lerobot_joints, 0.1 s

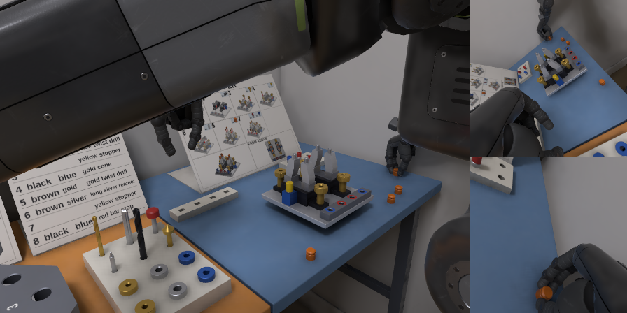R joints 5 44 -17 95 21 -57 40, 449 -400 16, 0 0 -100, 95 -30 0, 9, tips 15 33 124, 24 58 125, 6 57 125, -10 41 59, -21 40 54. L joints 32 67 -26 116 98 -76 -39, 360 263 251, 0 1 -100, -26 96 1, 14, tips 15 -26 124, 15 -67 126, 6 -43 74, -10 -40 66, -21 -39 59. Torso joints 398. Base. Camera -147 421 425, 84 -42 -36, -46 -89 -4
{"right_j1.pos": 5.1, "right_j2.pos": 44.1, "right_j3.pos": -16.5, "right_j4.pos": 94.6, "right_j5.pos": 20.9, "right_j6.pos": -56.8, "right_j7.pos": 40.3, "right_grip.pos": 10, "right_thumb_x.pos": 15.0, "right_thumb_y.pos": 33.4, "right_thumb_z.pos": 123.7, "right_index_x.pos": 23.9, "right_index_y.pos": 57.8, "right_index_z.pos": 125.3, "right_middle_x.pos": 6.3, "right_middle_y.pos": 57.3, "right_middle_z.pos": 124.6, "right_ring_x.pos": -9.8, "right_ring_y.pos": 40.9, "right_ring_z.pos": 59.2, "right_little_x.pos": -21.3, "right_little_y.pos": 40.0, "right_little_z.pos": 53.7, "left_j1.pos": 31.5, "left_j2.pos": 66.8, "left_j3.pos": -25.7, "left_j4.pos": 116.3, "left_j5.pos": 98.1, "left_j6.pos": -76.5, "left_j7.pos": -38.8, "left_grip.pos": 14, "left_thumb_x.pos": 14.8, "left_thumb_y.pos": -26.4, "left_thumb_z.pos": 124.3, "left_index_x.pos": 15.1, "left_index_y.pos": -67.2, "left_index_z.pos": 125.9, "left_middle_x.pos": 6.5, "left_middle_y.pos": -43.0, "left_middle_z.pos": 73.6, "left_ring_x.pos": -9.9, "left_ring_y.pos": -40.1, "left_ring_z.pos": 66.0, "left_little_x.pos": -21.2, "left_little_y.pos": -39.2, "left_little_z.pos": 59.2, "t1.pos": 397.5, "forward.pos": 0.0, "left.pos": 0.0, "turn_left.pos": 0.0}

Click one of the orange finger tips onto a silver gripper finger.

{"right_j1.pos": 5.3, "right_j2.pos": 44.8, "right_j3.pos": -16.1, "right_j4.pos": 96.3, "right_j5.pos": 21.6, "right_j6.pos": -58.5, "right_j7.pos": 40.4, "right_grip.pos": 0, "right_thumb_x.pos": 17.0, "right_thumb_y.pos": 53.8, "right_thumb_z.pos": 116.2, "right_index_x.pos": 21.4, "right_index_y.pos": 46.1, "right_index_z.pos": 120.7, "right_middle_x.pos": 5.5, "right_middle_y.pos": 47.8, "right_middle_z.pos": 119.8, "right_ring_x.pos": -9.9, "right_ring_y.pos": 41.5, "right_ring_z.pos": 57.5, "right_little_x.pos": -21.2, "right_little_y.pos": 40.8, "right_little_z.pos": 52.1, "left_j1.pos": 31.5, "left_j2.pos": 66.8, "left_j3.pos": -25.7, "left_j4.pos": 116.3, "left_j5.pos": 98.1, "left_j6.pos": -76.4, "left_j7.pos": -38.8, "left_grip.pos": 14, "left_thumb_x.pos": 14.9, "left_thumb_y.pos": -25.7, "left_thumb_z.pos": 124.3, "left_index_x.pos": 14.4, "left_index_y.pos": -66.2, "left_index_z.pos": 125.6, "left_middle_x.pos": 6.4, "left_middle_y.pos": -43.2, "left_middle_z.pos": 73.6, "left_ring_x.pos": -10.0, "left_ring_y.pos": -40.0, "left_ring_z.pos": 66.0, "left_little_x.pos": -20.5, "left_little_y.pos": -38.5, "left_little_z.pos": 58.5, "t1.pos": 397.5, "forward.pos": 0.0, "left.pos": -0.1, "turn_left.pos": 0.0}
